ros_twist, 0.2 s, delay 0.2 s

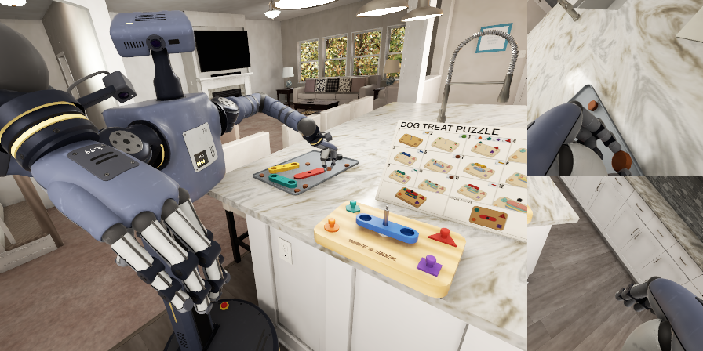R 366 -439 1233, 0 0 -100, 100 0 0, 96, tips 15 -12 123, 21 106 124, 4 106 125, -13 107 122, -28 104 102. L 421 460 976, 0 0 -100, -63 -77 0, 10, tips 15 -29 124, 15 -64 126, 6 -44 69, -10 -41 62, -21 -40 56. Base. Camera 540 -584 1409, -35 85 -40, 94 34 -9

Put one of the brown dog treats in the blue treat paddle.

right_twist: {linear: {x: 0.000, y: 0.000, z: 0.000}, angular: {x: 0.00, y: 0.00, z: 0.00}}
right_gripper: {position: 0.096}
right_thumb: {thumb_x: 0.000, thumb_y: 0.000, thumb_z: 0.000}
right_index: {index_x: 0.000, index_y: 0.000, index_z: 0.000}
right_middle: {middle_x: 0.000, middle_y: 0.000, middle_z: 0.000}
right_ring: {ring_x: 0.000, ring_y: 0.000, ring_z: 0.000}
right_little: {little_x: 0.000, little_y: 0.000, little_z: 0.000}
left_twist: {linear: {x: 0.027, y: -0.232, z: 0.082}, angular: {x: -0.01, y: 0.00, z: 0.09}}
left_gripper: {position: 0.000}
left_thumb: {thumb_x: 0.000, thumb_y: 0.000, thumb_z: 0.000}
left_index: {index_x: 0.000, index_y: 0.000, index_z: 0.000}
left_middle: {middle_x: 0.000, middle_y: 0.000, middle_z: 0.000}
left_ring: {ring_x: 0.000, ring_y: 0.000, ring_z: 0.000}
left_little: {little_x: 0.000, little_y: 0.000, little_z: 0.000}
cmd_vel: {linear: {x: 0.000, y: 0.000}, angular: {z: 0.00}}
